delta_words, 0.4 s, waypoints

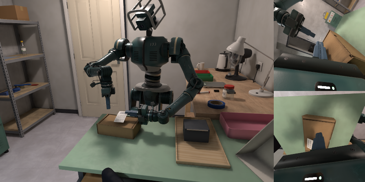R -180 413 986, 1 100 -9, -2 9 100, 0. L -68 445 966, -95 -1 31, 6 98 20, 0. Base. Camera 1393, -1 31 95, 100 3 0

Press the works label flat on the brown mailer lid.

R right 36 down 11 near 35 open 1 L right 3 down 13 away 1 tipaway 0
